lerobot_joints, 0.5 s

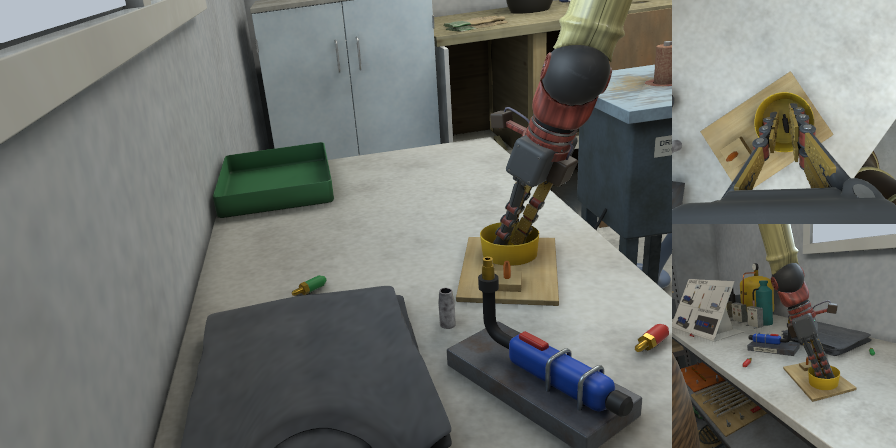R joints 20 15 49 96 -72 19 -58, 491 -260 823, 10 -36 -93, -96 -27 0, 17. Torso joints 250. Camera 1091 444 1264, -37 -84 -40, -89 45 -12
{"j1.pos": 20.4, "j2.pos": 15.2, "j3.pos": 48.7, "j4.pos": 96.3, "j5.pos": -71.6, "j6.pos": 18.5, "j7.pos": -57.6, "grip.pos": 13, "t1.pos": 249.6}

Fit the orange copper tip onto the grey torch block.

{"j1.pos": 22.2, "j2.pos": 19.6, "j3.pos": 34.8, "j4.pos": 105.3, "j5.pos": -61.1, "j6.pos": 15.9, "j7.pos": -74.7, "grip.pos": 13, "t1.pos": 249.6}
